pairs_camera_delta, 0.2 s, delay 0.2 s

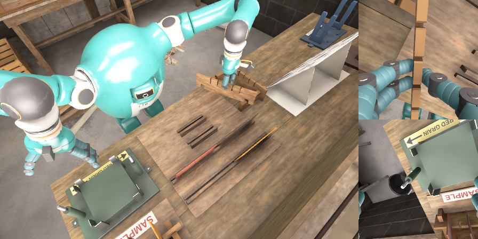R -292 115 499, -19 64 74, 94 -11 33, 126, tips 0 -75 146, 12 74 147, -12 74 147. L 197 -142 811, 7 56 82, -46 75 -47, 3, tips 0 9 145, 12 -11 147, -12 -12 146. Base. Camera 742, -7 -57 -82

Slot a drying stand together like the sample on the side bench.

R: position x=+0 y=+0 z=+0 | L: position x=+27 y=-39 z=+24 rotation rx=+1.1 ry=+9.7 rz=+14.0 grip=-3 thumb thumb_x=+0 thumb_y=-20 thumb_z=-11 index index_x=+0 index_y=+20 index_z=-9 middle middle_x=+0 middle_y=+17 middle_z=-8 | base forward=+0 left=+0 turn_left=+0.0
